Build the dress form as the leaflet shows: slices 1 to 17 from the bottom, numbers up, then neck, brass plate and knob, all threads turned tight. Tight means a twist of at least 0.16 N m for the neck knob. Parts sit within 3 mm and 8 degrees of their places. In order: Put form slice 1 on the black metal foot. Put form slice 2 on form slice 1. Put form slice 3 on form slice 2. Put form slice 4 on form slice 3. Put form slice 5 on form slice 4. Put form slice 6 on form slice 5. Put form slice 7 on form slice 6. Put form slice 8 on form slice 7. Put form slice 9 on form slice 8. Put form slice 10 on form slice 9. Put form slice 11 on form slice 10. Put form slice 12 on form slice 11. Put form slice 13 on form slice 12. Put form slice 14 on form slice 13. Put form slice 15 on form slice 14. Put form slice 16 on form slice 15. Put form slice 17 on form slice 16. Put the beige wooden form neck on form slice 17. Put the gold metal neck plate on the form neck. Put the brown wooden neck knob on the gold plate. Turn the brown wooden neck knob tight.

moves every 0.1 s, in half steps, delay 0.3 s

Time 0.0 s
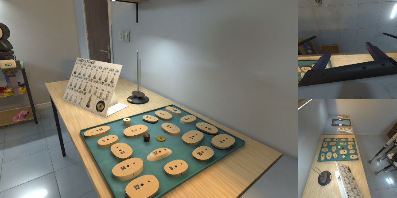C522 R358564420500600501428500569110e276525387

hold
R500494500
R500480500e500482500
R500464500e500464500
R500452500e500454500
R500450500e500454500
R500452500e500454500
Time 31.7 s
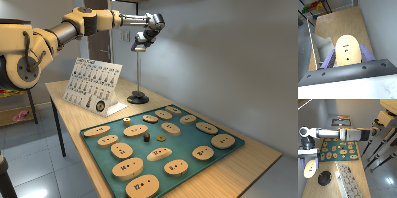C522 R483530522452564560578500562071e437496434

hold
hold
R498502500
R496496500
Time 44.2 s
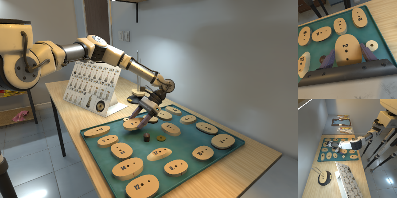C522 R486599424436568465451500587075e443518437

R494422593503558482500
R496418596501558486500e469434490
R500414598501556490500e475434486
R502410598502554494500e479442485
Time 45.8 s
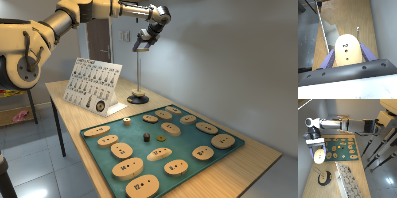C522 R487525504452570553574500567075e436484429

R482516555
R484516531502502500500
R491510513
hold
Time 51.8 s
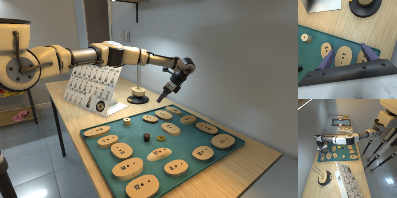C522 R524591465454587518534499594082e467527426

R593512396500450474500
R593518396502452474500e530512474
R591522396504452476500e530510472
R591526398504452476500e528516470
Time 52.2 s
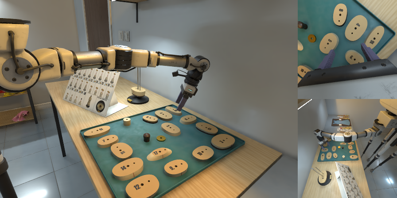C522 R544592441468595500498499600082e475530420

R586528404507454478500e532518468
R580524413509458479500e534514464
R569522423507464484500e532512462
R556520438505470488500
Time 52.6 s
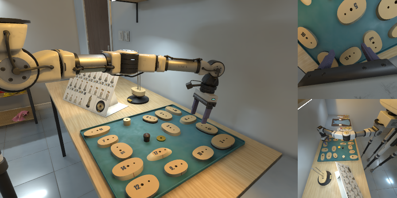C522 R564597419487599496463499593082e482533413

R539516459505478492500
R524508474504488494500
R513504487504494496500
R506502494
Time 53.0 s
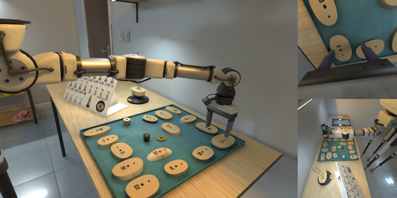C522 R578602404498600499441500581082e489535404

hold
hold
hold
R494506496
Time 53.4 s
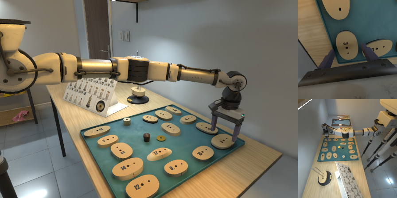C522 R580602401501600501438499578082e490536403

R489516493
R481528487
R477536483498502500500
R483536491
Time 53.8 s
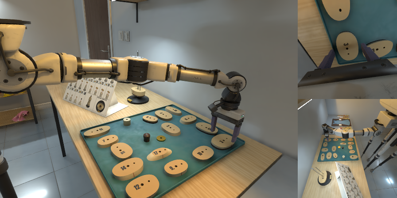C522 R579604400501600501438500578082e489537404

R498526500
R517516513
R530506522
R528504522
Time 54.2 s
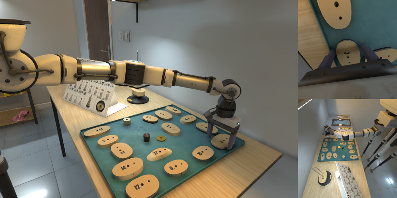C522 R576611398501600500438500579082e486541407

R519508515
R511506507
hold
hold
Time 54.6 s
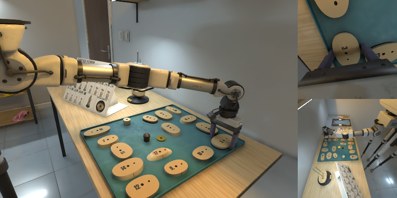C522 R581612403500600500438500579082e491541399

R500502500502502500489
hold
hold
hold
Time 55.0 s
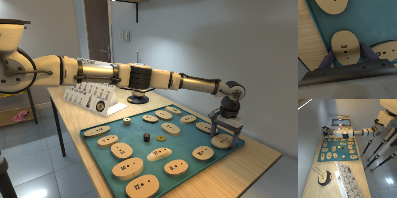C522 R582612403500600501439499579082e492541398

R498502502500500500500
hold
R500502500
hold
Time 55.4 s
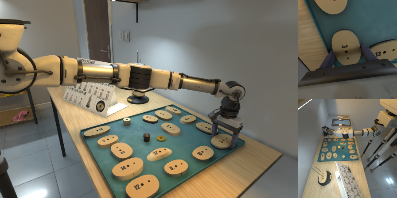C522 R582612403501600501439500579076e492541399

hold
R500490500e498488504
R498474500e495480512
R486450503500506500500e480470533
R468438508500516500500
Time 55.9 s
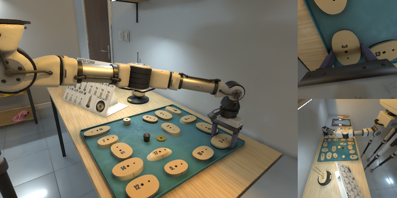C522 R582612403501600501439500579076e492540399

R445438516500530500500
R419450521498544502500
R396462529498556502500
R380472532498564502500e390488589
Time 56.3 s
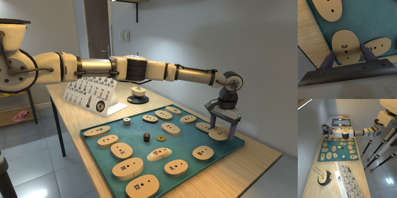C522 R575600404501600501449499586076e484534410

R370480535498570500500e381486582
R366486535498572502500e374486570
R366498535500572502500e375496556
R368508535500572502500e373502544
